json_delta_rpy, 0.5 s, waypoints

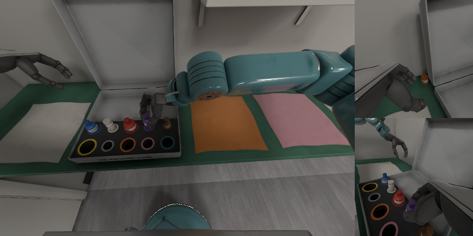R 447 92 76, -29 41 -86, 85 52 -3, 19, tips 15 28 124, 22 62 125, 4 63 125. L 583 393 122, 8 -49 -87, -99 -17 0, 53, tips 15 -13 124, 21 -81 125, 4 -81 126. Base. Camera 235 0 374, 59 0 -81, 0 -100 0

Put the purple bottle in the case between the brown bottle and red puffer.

{"right": {"position": {"x": 0.0, "y": 0.1, "z": -9.4}, "grip": 0.05, "thumb": {"thumb_x": 0.8, "thumb_y": 10.3, "thumb_z": -2.5}, "index": {"index_x": -1.1, "index_y": -6.4, "index_z": -1.8}, "middle": {"middle_x": 0.2, "middle_y": -2.7, "middle_z": -0.7}}, "left": {"position": {"x": 0.1, "y": -0.2, "z": 0.3}, "grip": 0.56, "thumb": {"thumb_x": 0.2, "thumb_y": 0.3, "thumb_z": 0.0}, "index": {"index_x": 0.0, "index_y": -0.2, "index_z": 0.0}, "middle": {"middle_x": 0.0, "middle_y": 0.1, "middle_z": 0.0}}, "base": {"forward": 0.0, "left": -0.2, "turn_left": 0.0}}
